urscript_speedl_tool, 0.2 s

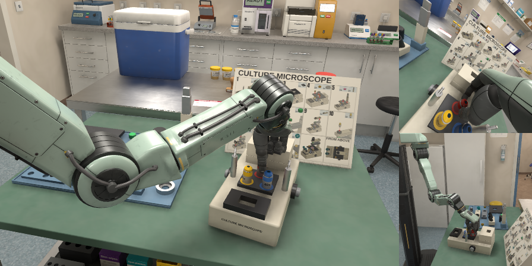R 181 441 707, 1 100 1, 41 -1 91, 8, tips 16 37 149, 24 74 150, 9 54 83, -13 50 75. Camera 561, 1 45 89, 100 -3 0

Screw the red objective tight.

speedl(in_tool([0.000, 0.000, 0.000, 0.00, 0.00, 0.00]), a=5)
rq_move(255)
set_thumb([0.002, -0.024, 0.004])
set_index([-0.007, 0.023, 0.006])
set_middle([0.000, 0.000, 0.000])
set_ring([0.000, 0.000, 0.000])
